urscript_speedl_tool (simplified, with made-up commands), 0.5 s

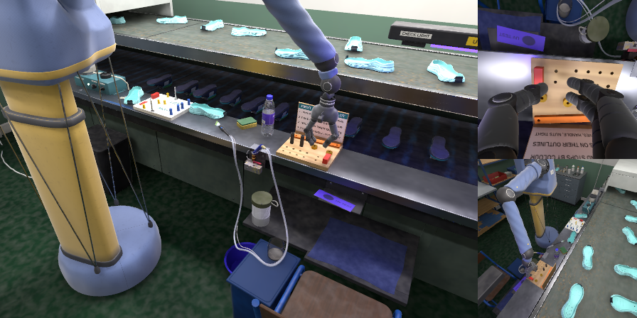R 359 707 1215, -2 100 1, -86 -2 52, 33, tips 0 -29 176, 15 27 178, -15 27 178. Base. Camera 1562, 0 55 83, 100 -1 0

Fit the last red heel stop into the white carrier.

speedl(in_tool([0.003, -0.079, 0.046, 0.01, -0.01, 0.01]), a=5)
rq_move(199)
set_thumb([0.000, 0.000, 0.000])
set_index([0.000, 0.000, 0.000])
set_middle([0.000, 0.000, 0.000])
set_base([0.000, 0.000, 0.000])
